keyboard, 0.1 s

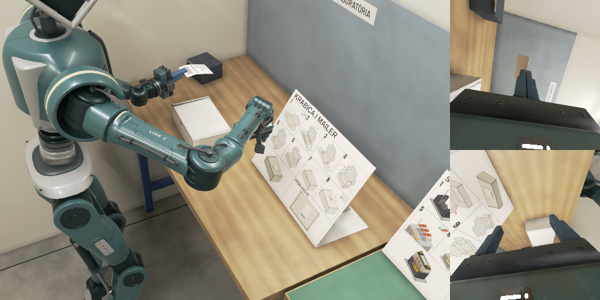R 80 953 1153, -10 91 41, -93 6 -37, 96. L -149 957 1575, 72 -5 69, -4 -100 -4, 0. Base. Camera 1136, 1 65 76, 100 -1 0

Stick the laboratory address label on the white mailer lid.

R> d1 r1 L> d5 f3 s28 k1 e1 j2
